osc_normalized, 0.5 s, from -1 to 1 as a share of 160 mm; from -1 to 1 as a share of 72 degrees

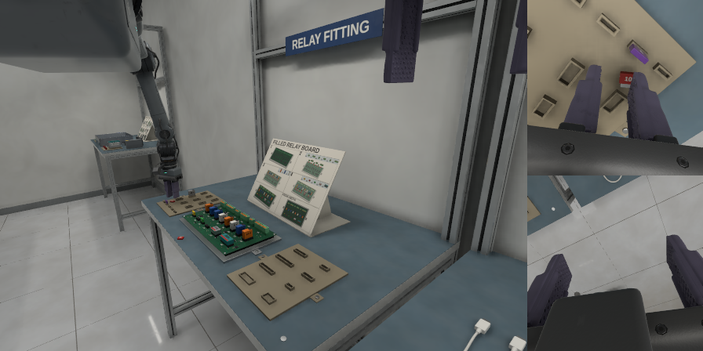R 329 -359 462, 0 0 -100, 0 -100 0, 94. L 111 702 41, 0 0 -100, -71 71 0, 28. Base. Camera 115 -525 443, 31 91 -28, 94 -34 -4

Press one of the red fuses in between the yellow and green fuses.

[0.000, 0.000, 0.000, 0.000, 0.000, 0.000, -1.00, -0.025, 0.096, -0.017, -0.001, 0.000, 0.059, 0.41, 0.000, 0.000, 0.000]
